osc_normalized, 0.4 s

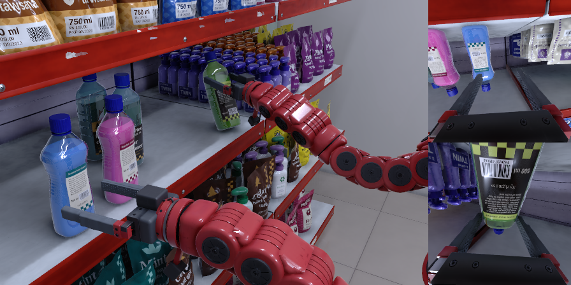R 839 -227 151, 92 -39 6, 39 92 1, 78. L 695 423 123, 99 11 -1, -11 99 0, 80. Camera 237 811 467, 47 -79 -40, -86 -52 0

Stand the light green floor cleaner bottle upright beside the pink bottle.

[-0.245, 0.110, -0.001, -0.140, -0.330, 0.002, -0.72, -0.001, 0.002, 0.000, 0.000, 0.000, 0.000, -1.00]
